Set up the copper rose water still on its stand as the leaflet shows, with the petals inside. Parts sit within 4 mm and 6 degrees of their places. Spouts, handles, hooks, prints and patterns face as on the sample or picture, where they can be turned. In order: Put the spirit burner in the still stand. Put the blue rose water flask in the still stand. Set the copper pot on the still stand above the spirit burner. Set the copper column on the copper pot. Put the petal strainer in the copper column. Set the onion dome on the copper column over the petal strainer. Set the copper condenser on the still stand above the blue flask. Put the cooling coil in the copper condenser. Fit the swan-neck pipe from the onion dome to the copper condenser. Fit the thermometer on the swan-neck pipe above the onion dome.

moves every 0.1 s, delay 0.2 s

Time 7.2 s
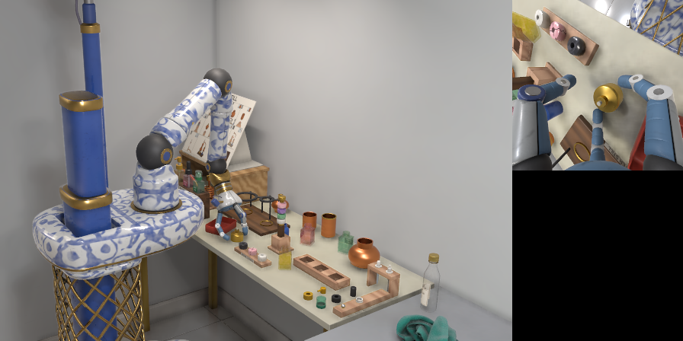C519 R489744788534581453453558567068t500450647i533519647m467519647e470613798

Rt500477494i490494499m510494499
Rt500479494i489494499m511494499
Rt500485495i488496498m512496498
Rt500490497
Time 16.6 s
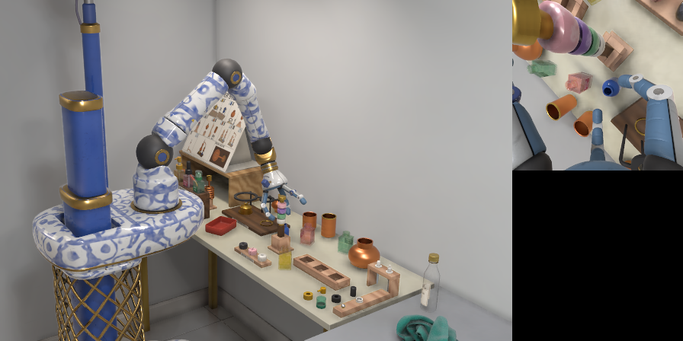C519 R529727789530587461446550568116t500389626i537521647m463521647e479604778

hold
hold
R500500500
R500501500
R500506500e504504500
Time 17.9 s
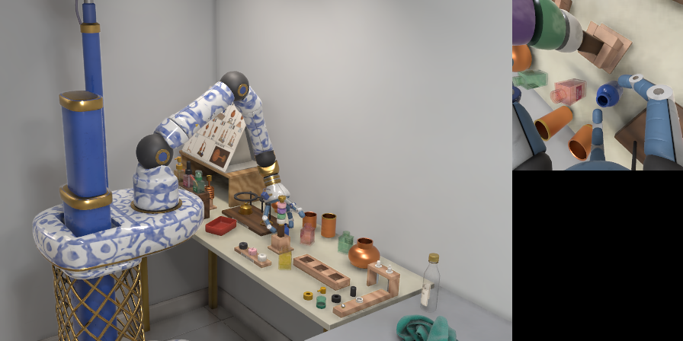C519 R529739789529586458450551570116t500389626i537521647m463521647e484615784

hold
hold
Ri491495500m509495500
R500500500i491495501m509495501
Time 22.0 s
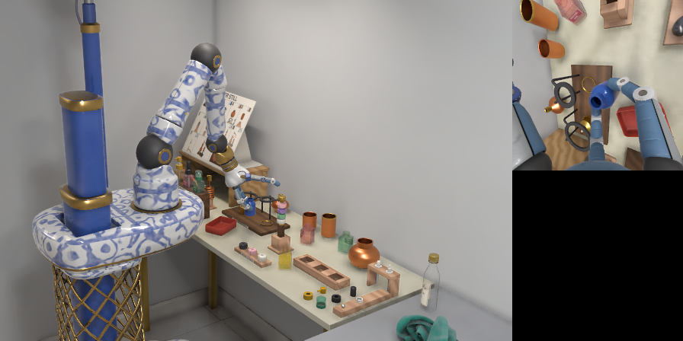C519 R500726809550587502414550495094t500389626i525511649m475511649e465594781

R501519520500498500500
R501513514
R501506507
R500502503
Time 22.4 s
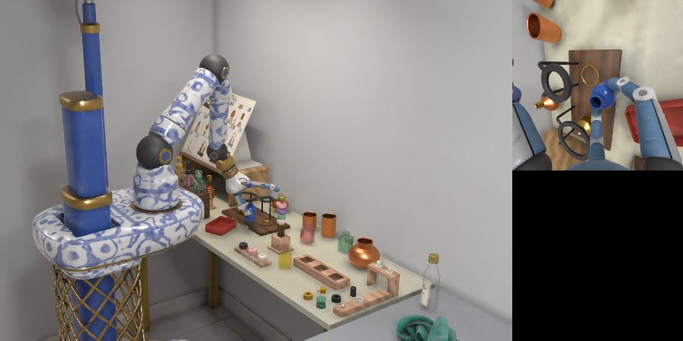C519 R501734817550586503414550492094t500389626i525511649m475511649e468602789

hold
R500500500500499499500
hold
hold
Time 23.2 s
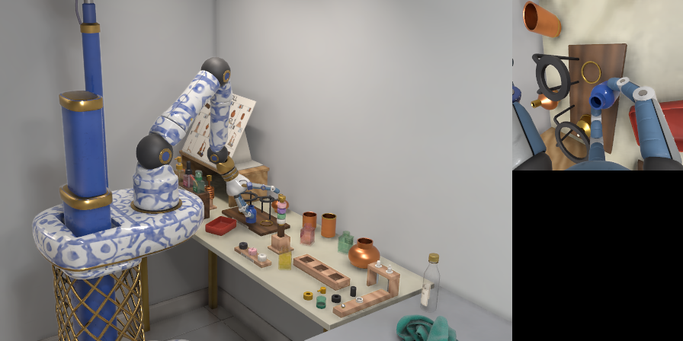C519 R503735818551586504415551492094t500389626i525511649m475511649e469603789

R525500502
R522501502501500500500
R513503501
R506505500
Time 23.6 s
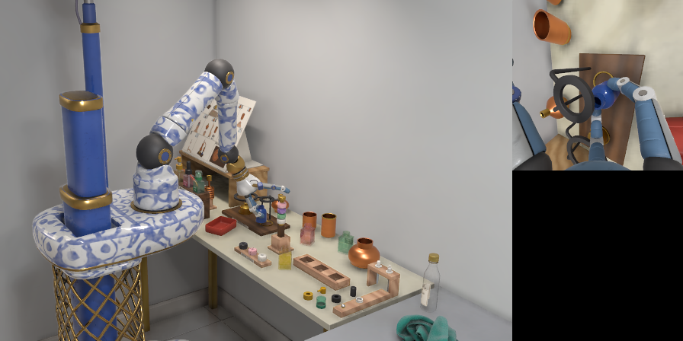C519 R513735819551586505414551492094t500389626i525511649m475511649e473605787

R502506501
R500506500
hold
hold
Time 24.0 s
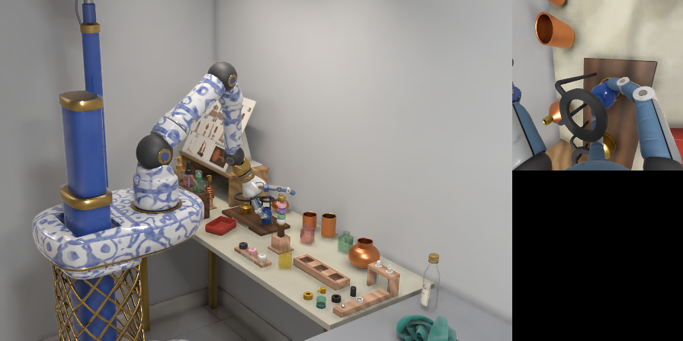C519 R515738820551586505414551492094t500389626i525511649m475511649e474607788

hold
R500500500i509505500m491505500
Rm490506500
Ri509505500m490506500
Ri509506499m493505499
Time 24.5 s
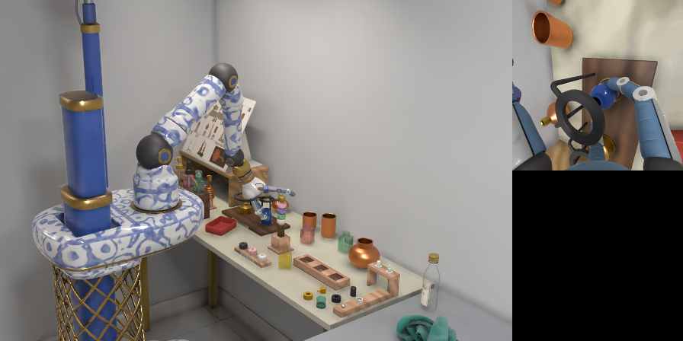C519 R515738819551586505414551492102t500389626i529514649m470514649e475607788

Ri503504498m498503498
Rm501502498
Ri499501499
hold
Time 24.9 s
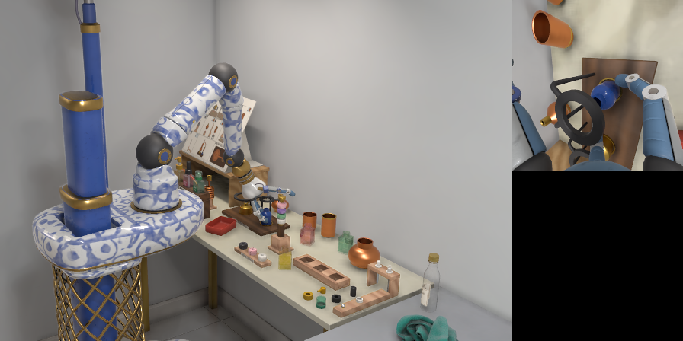C519 R515738819551586505414551492111t500389626i535519647m466519647e475607788

Ri499501500
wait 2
R493497497t500534520i507504499m493504499
R484493494t500541521i507504500m493504500
R478488491t500534514
R476483490t500520503i502501500
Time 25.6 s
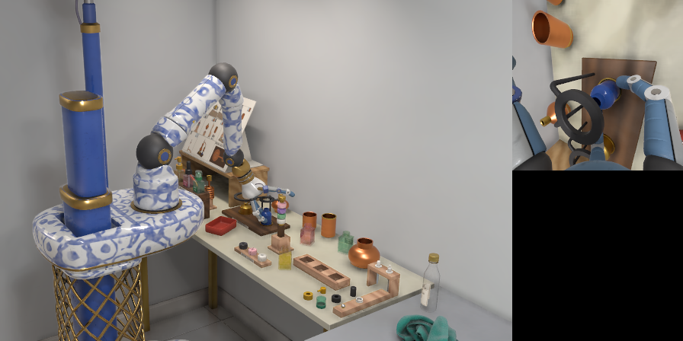C519 R513737819551586505414551492104t500407640i537522647m463521647e473606787

R481474493t500512502i494497499m506497499
R490463498500500501500t500520502i485491497m515492497
R500455499501503503500t500527500i474485492m526485492
R507451498503507504500t500533496i472483488m528484488
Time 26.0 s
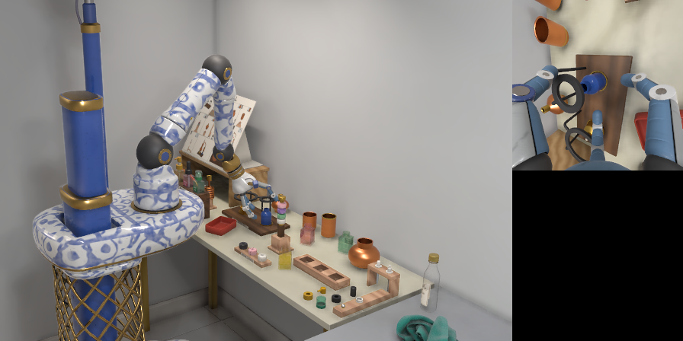C519 R505725816551586506414551493080t500436647i534520646m466520646e466595782

R521455496504510505500t500507499i515508503m485509503
R535464493504510506500
R547477490503509506500m476514506
R553487489503509505500
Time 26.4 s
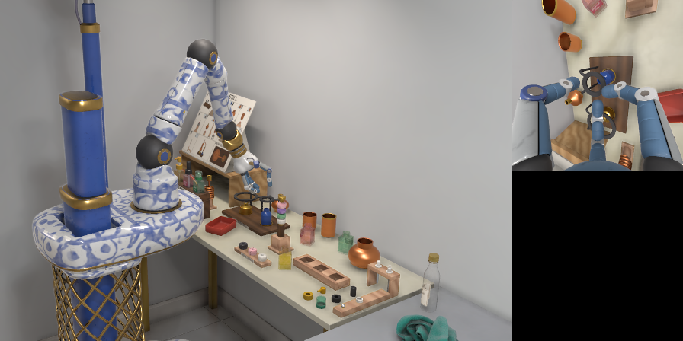C519 R510709814546589504411546504050t500458646i525514644m476514644e460585769

R554495487503508504500
R554498484503508504500i501501500
R554499480503508504500
R552500476503508504500
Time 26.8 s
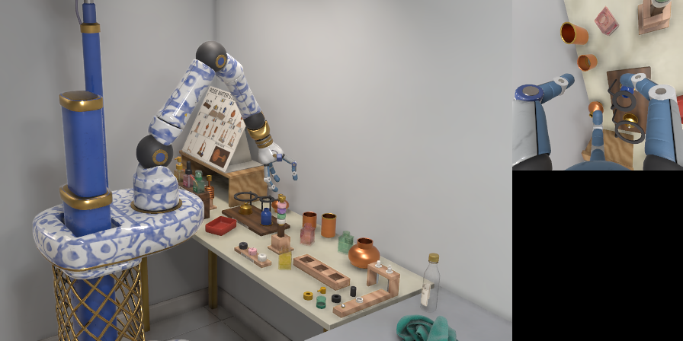C519 R535704808539592503409537519078t500453647i541523647m460524646e472589762

R548499472503508504500
R545499468503509504500
R543500464503510504500
R540502461503510504500
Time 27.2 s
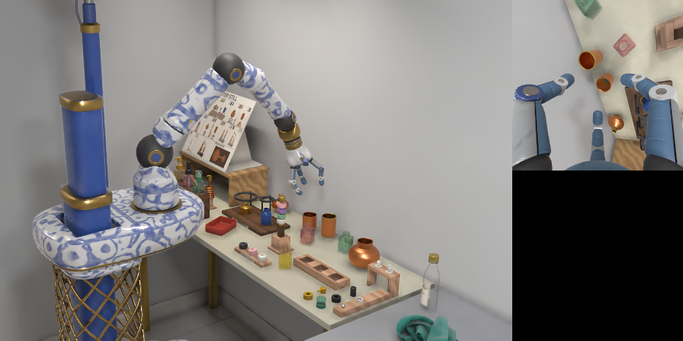C519 R553704798533594502410531530078t500453647i540523647m459524646e484597752

R536506460503510504500
R531510461502509504500
R528513462502508503500
R525514463502508503500
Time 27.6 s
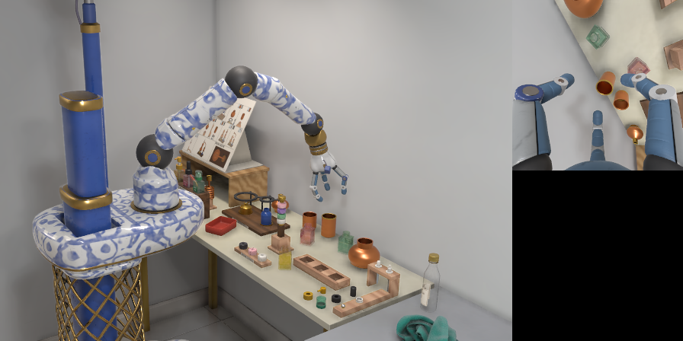C519 R569706782527596502413523545078t500453647i540523647m459524646e492606743

R523516462501508503500
R522518464501507502500
R522519464501506502500
R521519464501506502500
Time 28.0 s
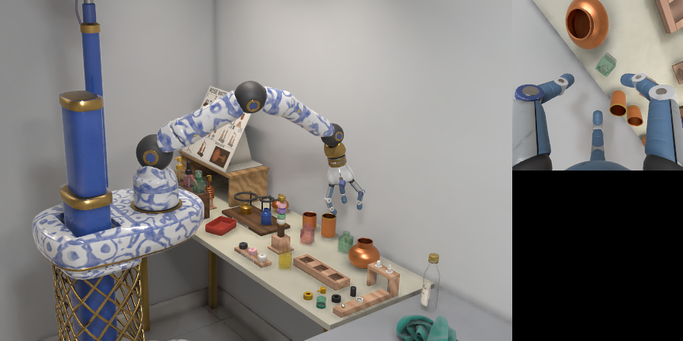C519 R579713766521598501418517555078t500453647i540523647m459524646e499616736

R519520465500506502500
R516518469500505502500
R511513477500504501500
R507508486500503501500
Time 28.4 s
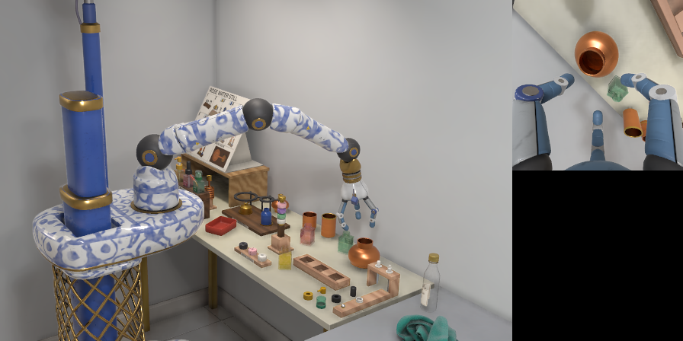C519 R587721751518598501422514562078t500453647i540523647m459524646e504628731

R503503495500501500500
hold
hold
hold
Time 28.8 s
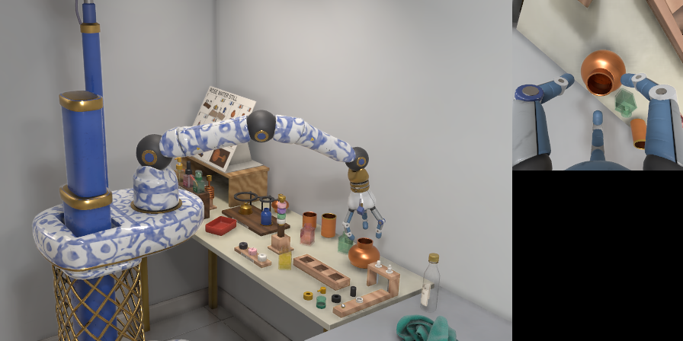C519 R590724746517599501424512564078t500453647i540523647m459524646e505632730

R500500500
R500503500t500505500i496498500m504497500
R500509500
R501514501t500505500i496497500m504497500
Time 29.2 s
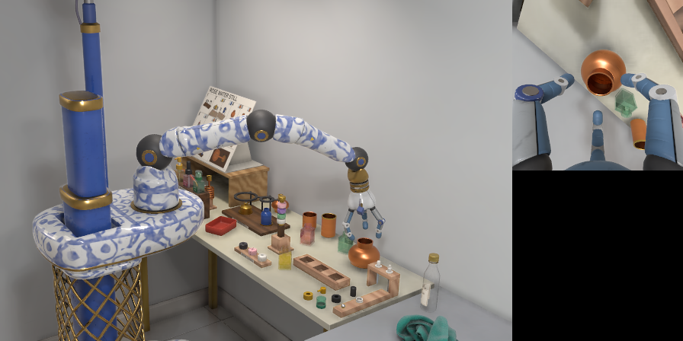C519 R590725746517599501424513564076t500454647i540523647m460523646e505632730

R501517501t500505500i496497500m504498500
R500516501t500505500i496497500m504498500
R500513500t500505500i495498500m504498500
R500507500t500505500i495498500m504498500
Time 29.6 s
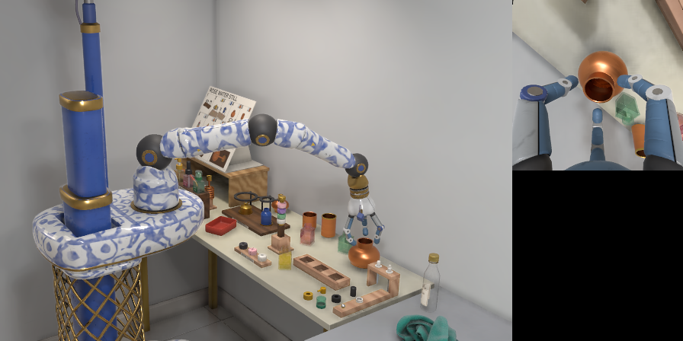C519 R590731746517599501424512564064t500461647i535520647m465520647e506636731

Rt500505500i495498500m504498500
Rt500505500i495497500m504498500
Rt500501500i496497500m504498500
Ri495497500m500499500
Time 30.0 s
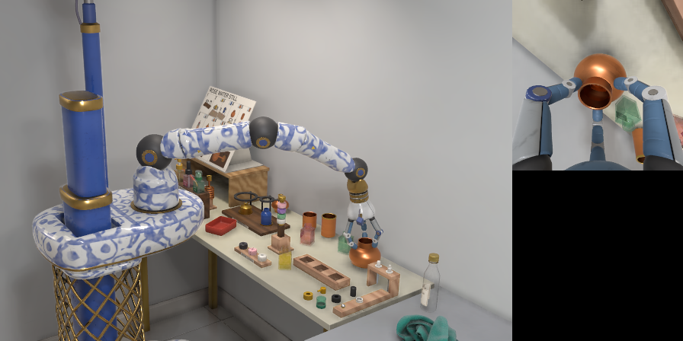C519 R590733746517599500424513564053t500466647i529518647m469518647e507637731

Ri495497500
Ri495497500
Ri495497500m501500500
Ri494496500
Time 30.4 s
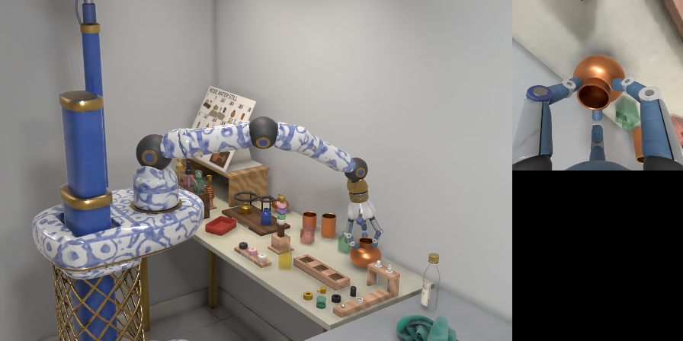C519 R590733746517599500424513564052t500465647i526516647m468517647e507637731

Ri494496499
Rt500501499i494496499
R500497500i494496499
R500489500i494496499
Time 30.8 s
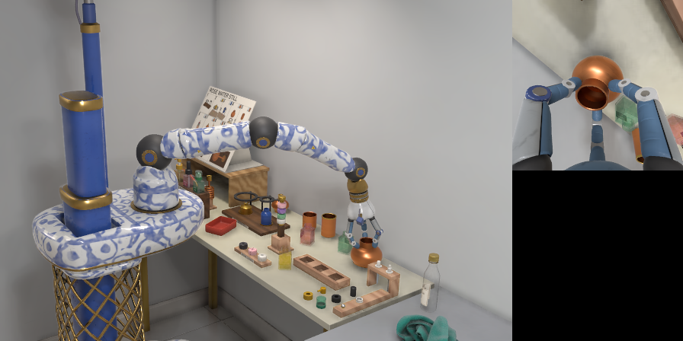C519 R590733746517599500424513564050t500464647i522513647m468518647e507637731

R500478500500501500500t500501500i498498500
R500469500500503500500t500509498i491495495m512493496e496485497
R498462502500506501500t500517495i481489489m522488491
R495453505500509501500t500523491i475486483m527484486
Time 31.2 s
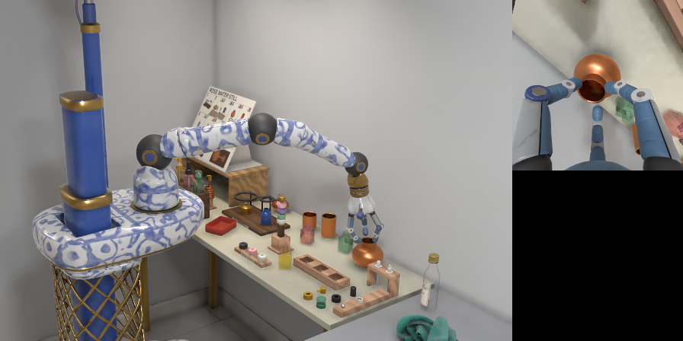C519 R590723746517599500426513566034t500470646i514508644m475514645e505632731

R488450513500511501500t500498502i503502504m497502503
R481454520500513501500t500495505i510506509m492504507
R474463527500513501500t500494505i509506509m493504507
R469471533501512501500t500502501i501501503m500500502
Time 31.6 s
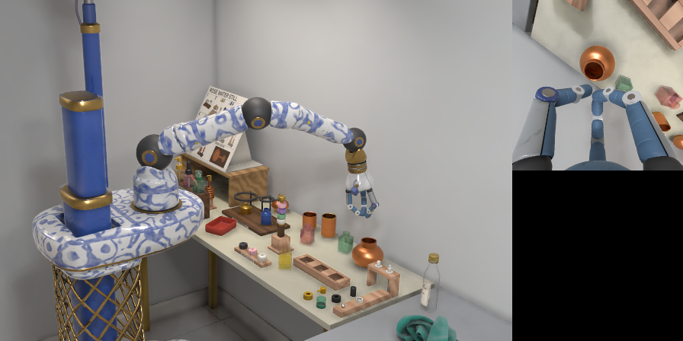C519 R585705751516599497437512576019t500476645i507504643m482510644e500618733

R465480537501511501500t500505500i498499501m503499501
R462487538500510502500t500506500i496498500m504498500
R462493539500510502500t500505500i496498500m504498500
R462497540500509501500t500505500i496498500m504497500
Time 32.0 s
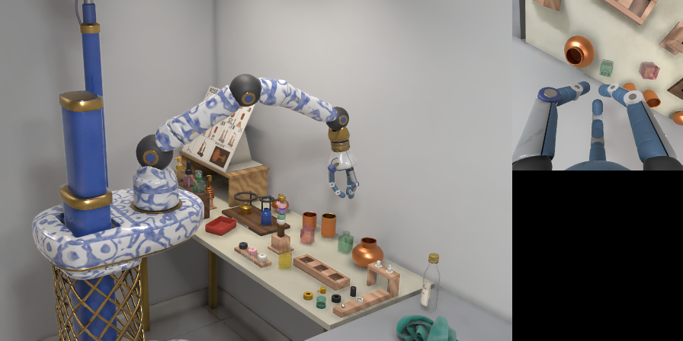C519 R569695768515599495452512587015t500481646i507504646m484509647e491604740

R461499541500509501500t500504500i497498500m504498500
R461500541500509501500t500504500m504498500
R461500540500509501500t500504500m505498500
R461500540500509501500t500504500m504497500
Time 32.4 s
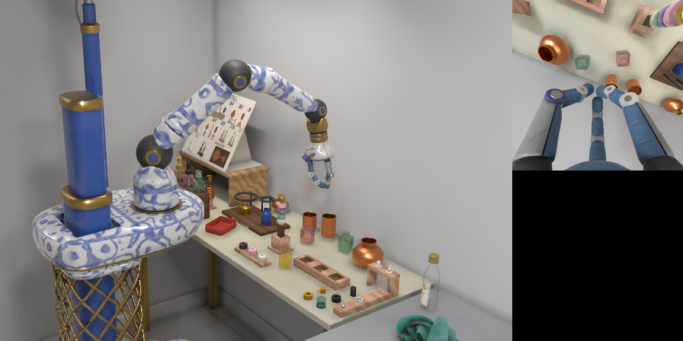C519 R553695785514599493464512593005t500487646i504502647m488507647e483596749

R462500539500510500500t500505500m505497500
R461500540500510500500t500505500m505497500
R461499540500509501500t500505500m506497499
R461500540500509501500t500504499i497498499m504498498
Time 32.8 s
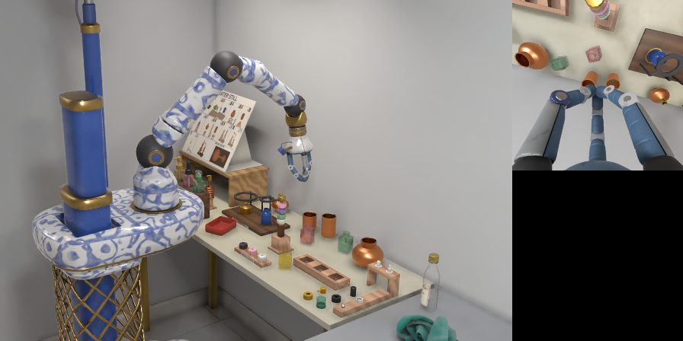C519 R539695799514599491476512596001t500490647i505503647m491505648e476592759

R462500540500509500500t500505498i494496497m507496496
R462500540500508500500t500505497m507496496
R462501540500508500500e492502520
R462503540500508500500e493505520
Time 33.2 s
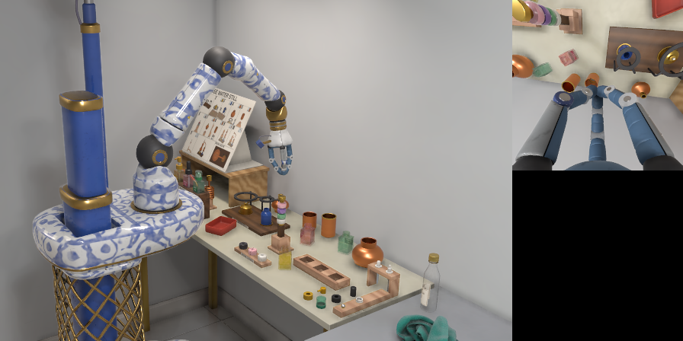C519 R523695816513599489489513599000t500492647i505503648m493504648e471591768

R462505539500508500500e492507523
R462509539501509500500e491509526
R466515536500510500500t500504498
R472521531500512500500m506497497
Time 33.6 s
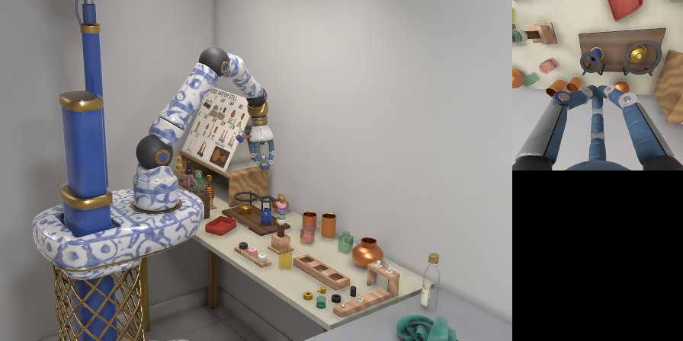C519 R505698835512598487503513599000t500492647i505503648m493504648e467594778

R481522521500511500500
R490519510500508500500
R497512503501504500500
R499506500501502500500
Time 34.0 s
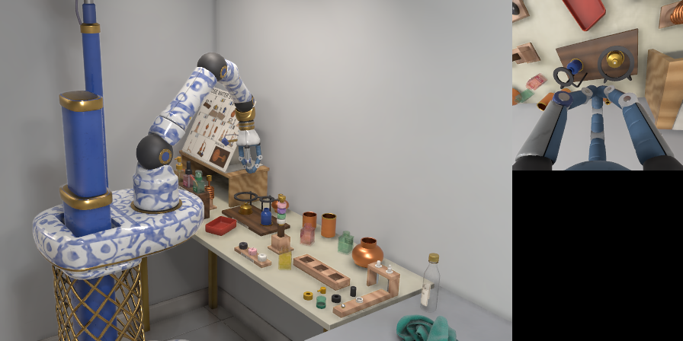C519 R498706843510598484516514598000t500492647i505503647m493504648e466600788

Rt500504498i495496497
hold
Rm505497497
hold
R501499499t500503498i496497497
R503497493t500493500i506503499m495503499
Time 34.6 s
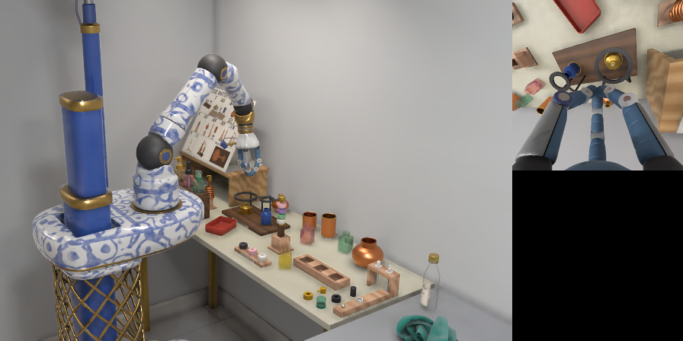C519 R497707843510598485518513598000t500491647i505503647m493503647e466600788

R507494483t500480501i524513501m478513501
R512490470500501499500t500464500i531518501m467519500
R517487461501502499500t500472499i530517499m471517499
R521485455501502500500t500481498i518511498
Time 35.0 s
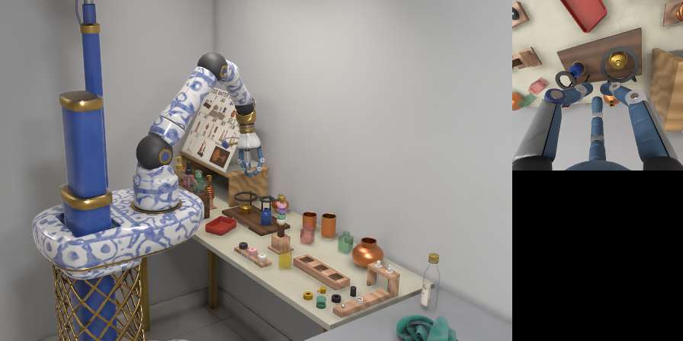C519 R500705836511598485518513597041t500471648i523513648m475514648e466597783

R524486452500502500500t500493499m493504499
R526487452500502499500
R527489453500503499500i501501500
R529490454502506499500m501500500
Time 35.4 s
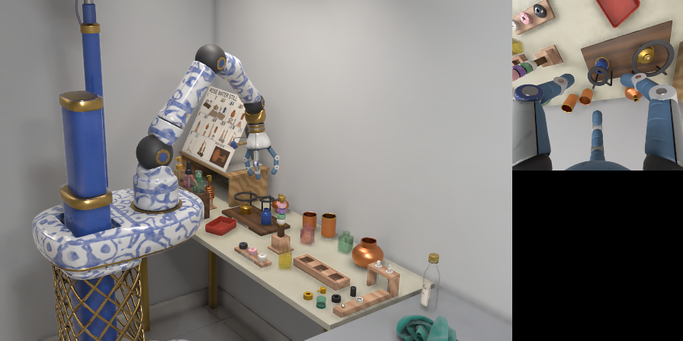C519 R510699816511598486521511597079t500453646i541523646m458523647e465589771

R531492454503508498500
R534493456504510497500
R535495457504510498500
R536497458504510498500
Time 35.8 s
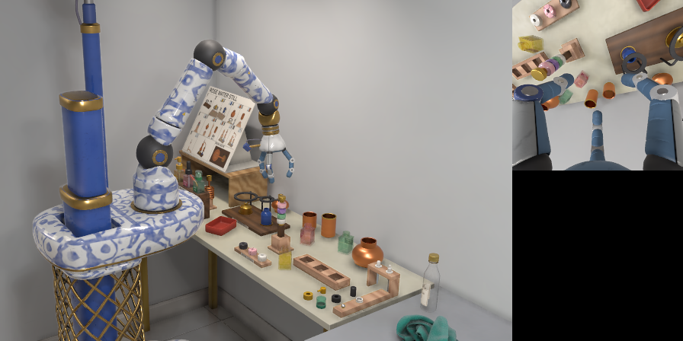C519 R523695797512599490532506595079t500453646i541524646m459523647e466585760

R538499459504510497500
R540501461504510497500
R541504463505510498500
R541508464505510498500
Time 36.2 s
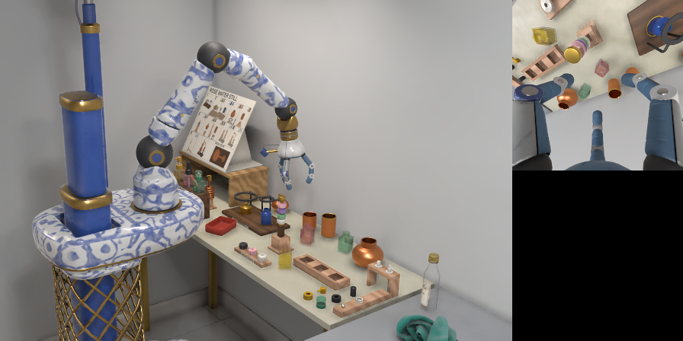C519 R541695778514599495547498588079t500453646i541524646m459523647e470586752

R542511465505510498500
R540514470503508498500
R539516473502506498500
R537518477502504498500
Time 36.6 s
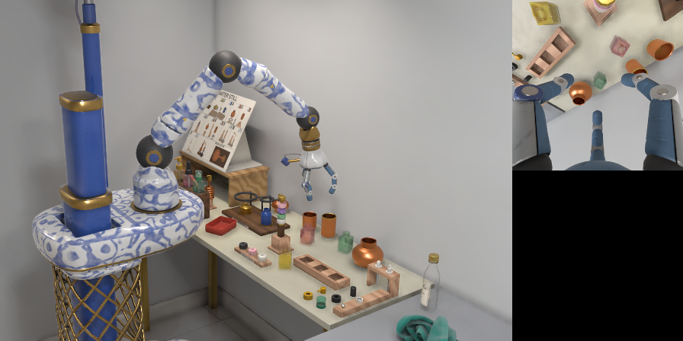C519 R559700764515599499558492581079t500453646i541524646m459523647e481594746

R536520478
R536522480501502499500
R535523483
R535526484500501499500
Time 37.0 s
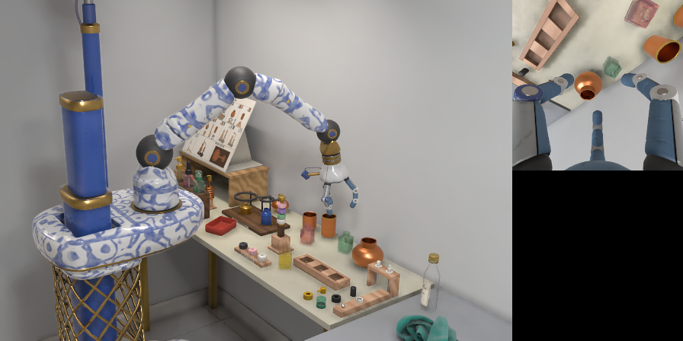C519 R574709755516599500561490579079t500453646i541524646m459523647e492605742

R535527486500501499500
R533527488501501499500
R529525489501501499500
R520517492
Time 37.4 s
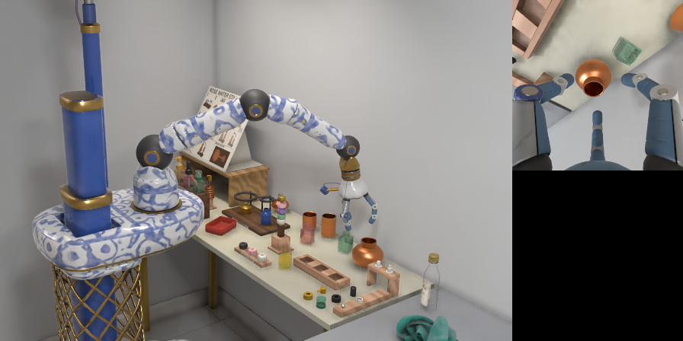C519 R586719749516599501562490578079t500453646i541524646m459523647e502623739

R512510496500501499500
R505504500
hold
hold
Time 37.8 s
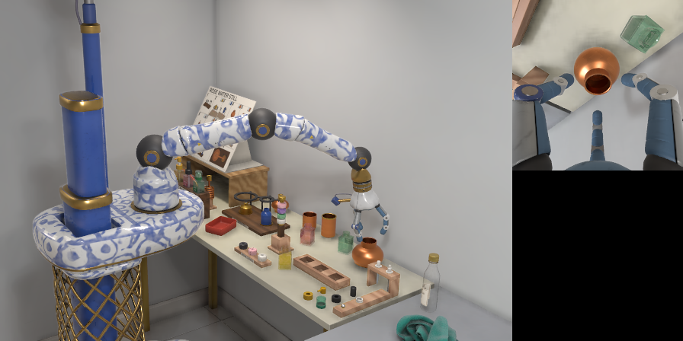C519 R592724747516599501563489577079t500453646i541524646m459523647e506633739

hold
hold
R502505500t500503500i498499500m503499500
R503511500t500505500i496498500m504498500
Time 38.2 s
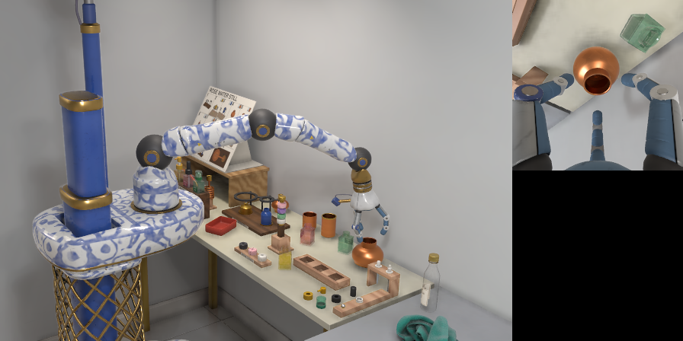C519 R592724747517599501563489577079t500453646i541524646m459523647e506633739

R503516500t500505500m504498500
R502517500500500499500t500505500i496498500m504497500
R502514500t500505500i496497500m504497500
R500510500t500505500i496497500m504498500
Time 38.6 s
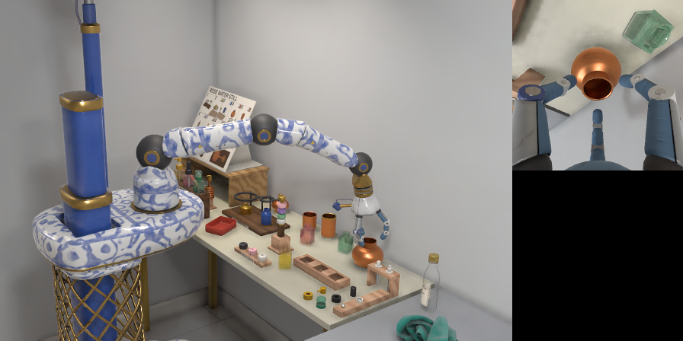C519 R594731747517599501562488577068t500459646i537522646m464521647e507638740

Rt500505500i496498500m505498500
Rt500505500i496498500m505498500
Rt500505500i496498500m504497500
Rt500505500i496498500m504497500
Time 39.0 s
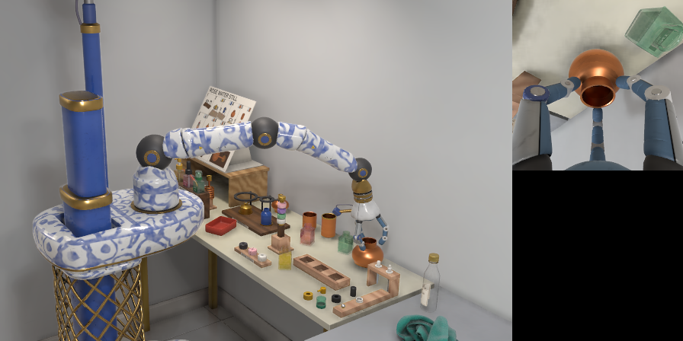C519 R593733747517598501562488577058t500464646i533519646m469518647e508639740

Rt500505500i496498500m504497500
R500500501t500505500i496498500m505498500
Rt500501500i499499500m501499500
R500500500t500508497i489494496m511493496
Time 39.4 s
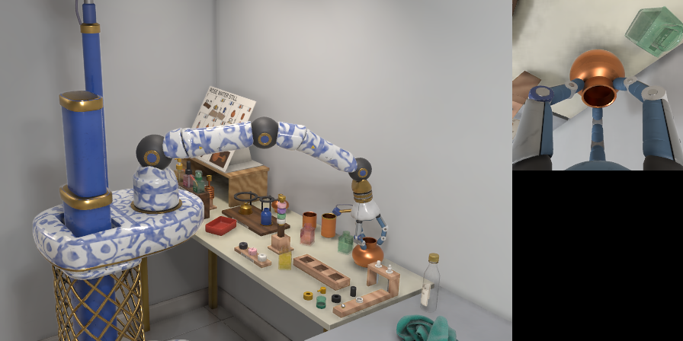C519 R594733747517598501562488577049t500469647i530517647m472516647e508639740

Rt500516493i479488491m521487490
Rt500522490i473484486m528484485
Rt500521491i473484487
Rt500520492
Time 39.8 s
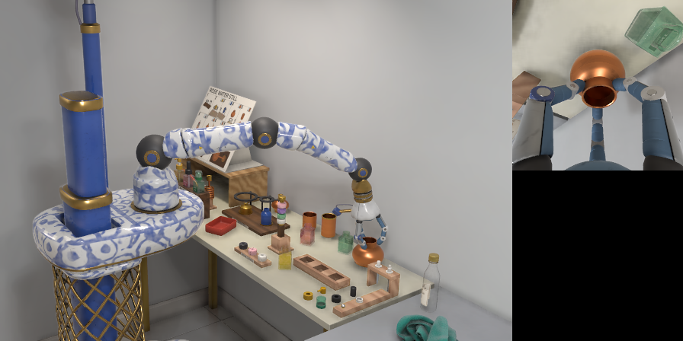C519 R594733747517598501562488577046t500471646i528517646m473515646e508640740

R500498500
R500492500m526485487
R500483500
R500472500
